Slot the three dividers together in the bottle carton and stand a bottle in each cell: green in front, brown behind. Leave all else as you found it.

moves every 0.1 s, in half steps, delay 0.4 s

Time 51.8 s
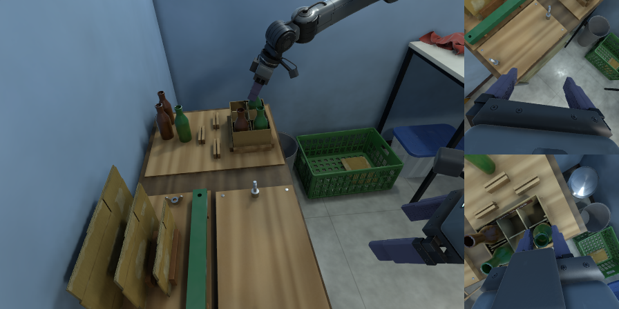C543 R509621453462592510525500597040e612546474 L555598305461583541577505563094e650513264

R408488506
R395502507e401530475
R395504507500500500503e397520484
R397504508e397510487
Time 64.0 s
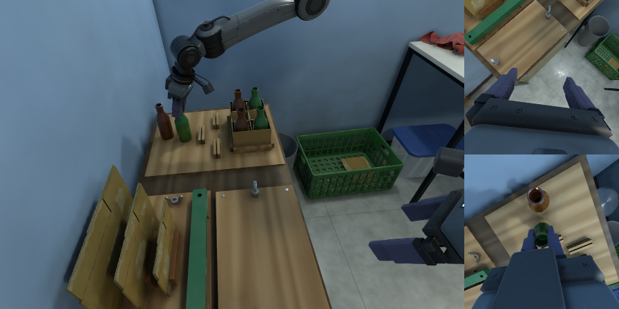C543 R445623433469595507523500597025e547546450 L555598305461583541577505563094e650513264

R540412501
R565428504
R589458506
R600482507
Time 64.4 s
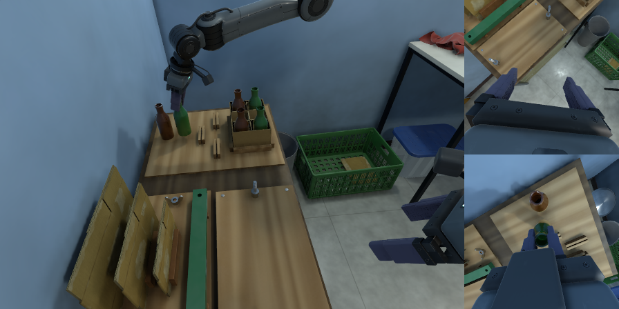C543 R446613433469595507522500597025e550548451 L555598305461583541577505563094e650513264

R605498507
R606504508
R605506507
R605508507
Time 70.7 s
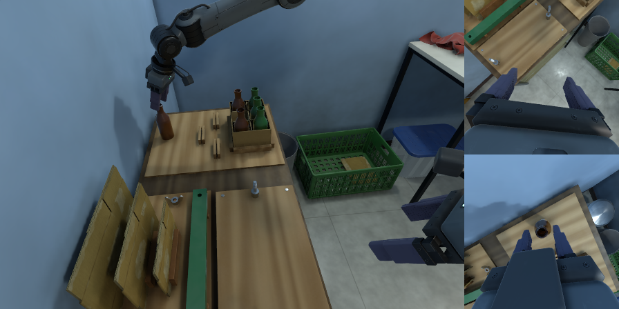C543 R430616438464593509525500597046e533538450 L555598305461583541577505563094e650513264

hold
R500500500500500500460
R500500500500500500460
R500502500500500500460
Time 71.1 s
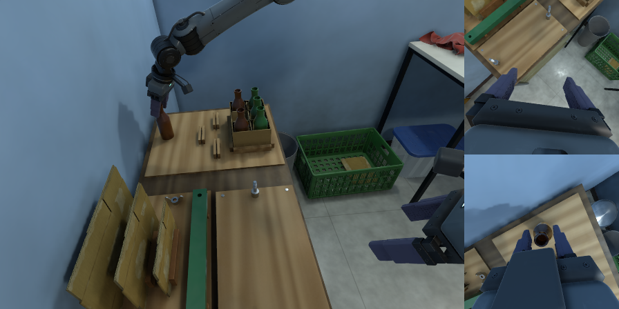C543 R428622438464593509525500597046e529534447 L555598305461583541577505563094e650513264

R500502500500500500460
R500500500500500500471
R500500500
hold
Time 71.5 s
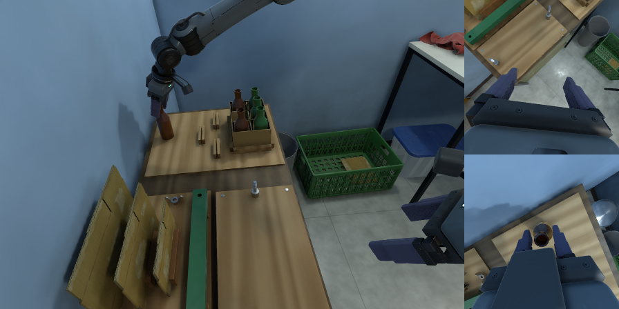C543 R428622438464593509525500597037e529535447 L555598305461583541577505563094e650513264

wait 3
R500478500
R500452500
R507424500
R517406500
R543412498
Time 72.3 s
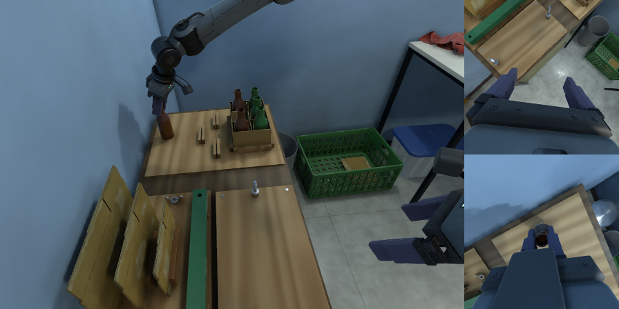C543 R428622438464593509525500597025e529534447 L555598305461583541577505563094e650513264

R569430499
R593460499
R603484499500498500500
R607498497
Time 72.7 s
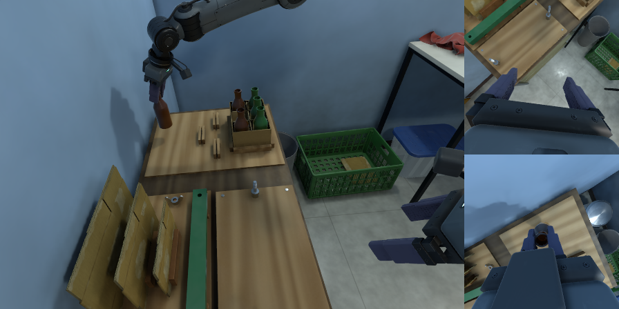C543 R430607438464593509525500597025e536540452 L555598305461583541577505563094e650513264

R607506497
R607508497
R609508498
R609508498500498500500
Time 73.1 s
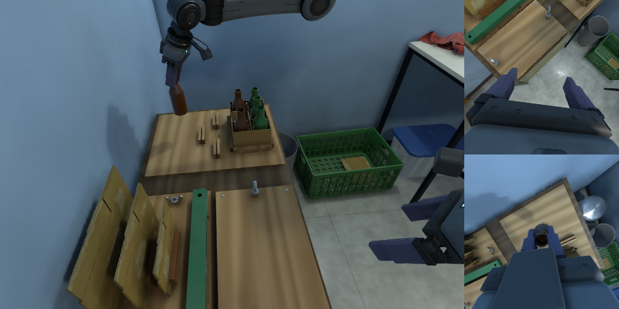C543 R448596438464593509524500597025e555550455 L555598305461583541577505563094e650513264

R604508497
R592506498
R572504499
R543504498
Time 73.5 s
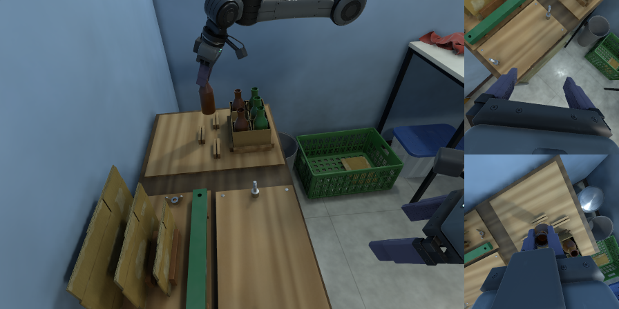C543 R472597437464593509524500597025e577554459 L555598305461583541577505563094e650513264

R520502499
R506500499
hold
R500500500
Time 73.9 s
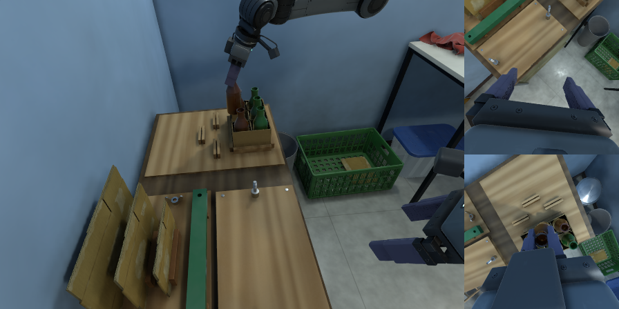C543 R492599437463593509523500597025e595552467 L555598305461583541577505563094e650513264

hold
R500502500
R500518500
R500536500e485490529
R500552500e478488538
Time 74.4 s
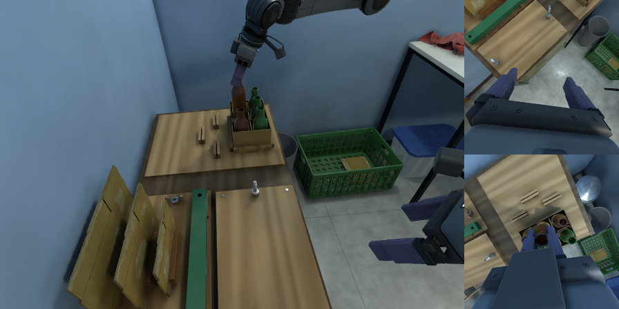C543 R495599437464593509523500597025e597552469 L555598305461583541577505563094e650513264

R499562502e475488536
R502566501e476488527
R503562500e480492518
R501546498e484496509
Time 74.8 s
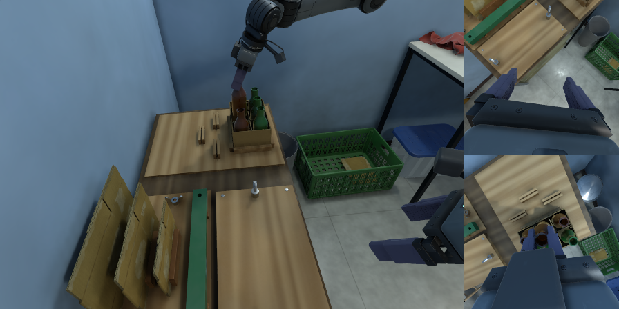C543 R495603436464593509523500597025e595550472 L555598305461583541577505563094e650513264

R500528500500498500515e491498503
R500512500e494500501
R500504500e498500499
Re498500499
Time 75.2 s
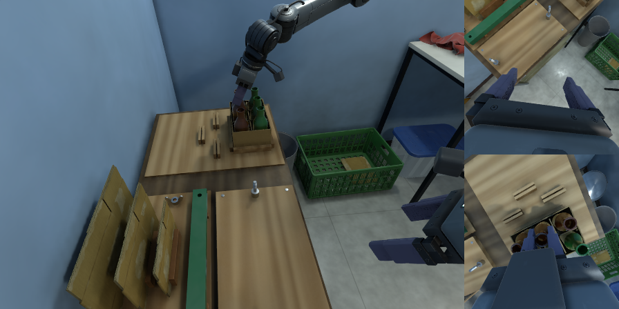C543 R495617437464593509523500597025e590548479 L555598305461583541577505563094e650513264

hold
hold
hold
hold
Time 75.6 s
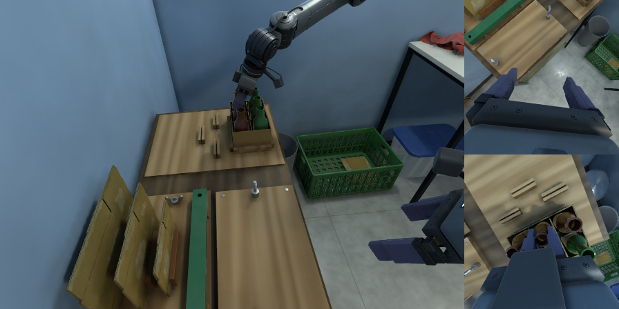C543 R495621437464593509523500597031e589548479 L555598305461583541577505563094e650513264

R500476500
R500450500
R497426505
R493410517500502497512
R482416543500504497500
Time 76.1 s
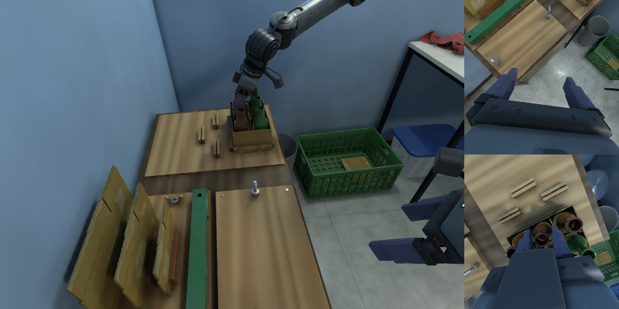C543 R495621437464593509523500597040e589548479 L555598305461583541577505563094e650513264

R471436570500506497524
R465448585500506497500
R466456584500506497517
R474468569
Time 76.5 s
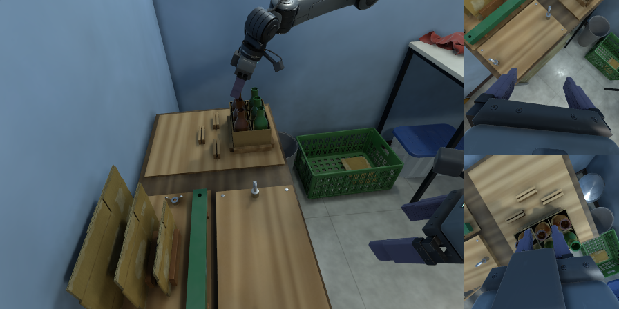C543 R494606438464593508523500597040e595550472 L555598305461583541577505563094e650513264

R481478548501504498500
R490488525
hold
R499500502
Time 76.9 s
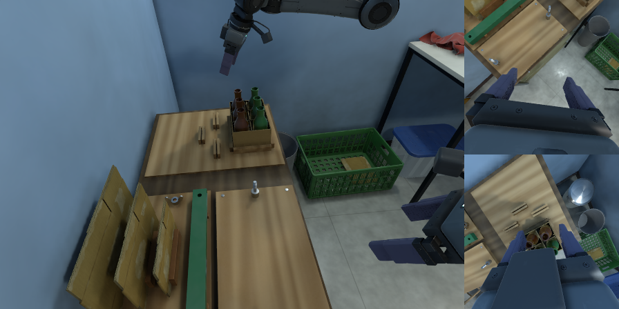C543 R488594455466594509527501596070e593556448 L555598305461583540577505563094e650513264

hold
hold
hold
hold
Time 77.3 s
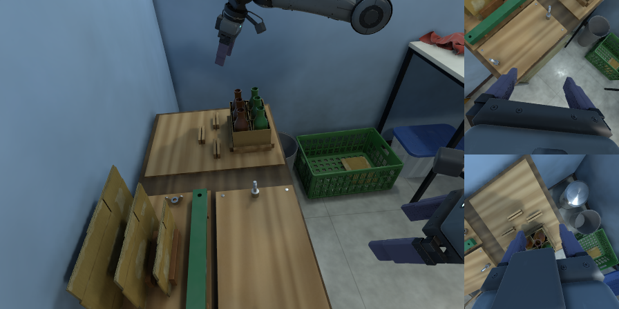C543 R485591462467594510528500596070e588557443 L555598305461583541577505563094e650513264

hold
hold
hold
hold
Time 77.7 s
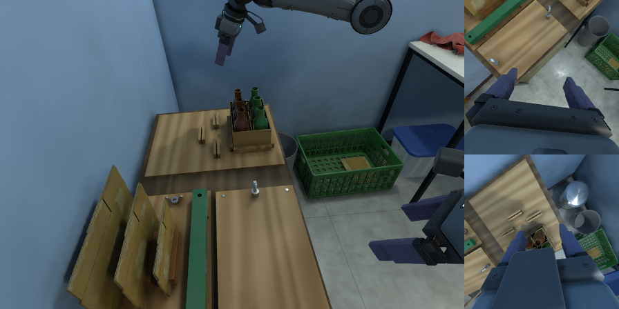C543 R485591462467594510528500596070e588557444 L555598305461583541577505563094e650513264

hold
hold
hold
hold
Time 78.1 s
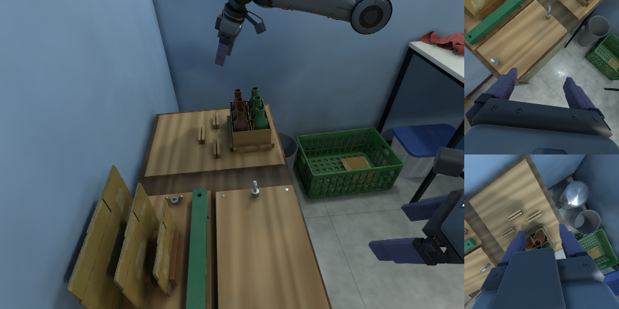C543 R485591462467594510529500596070e588557444 L555598305461583541577505563094e650513264

hold
hold
hold
hold
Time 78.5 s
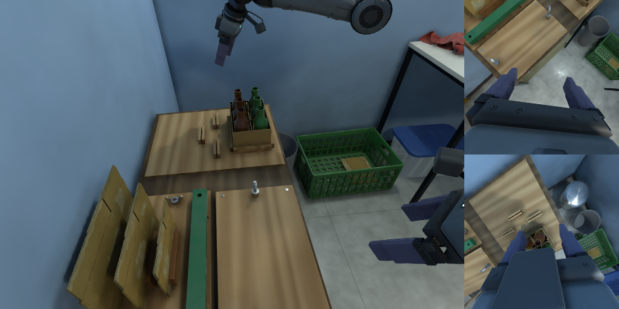C543 R485591462467594510529500596070e588557444 L555598305461583541577505563094e650513264

done
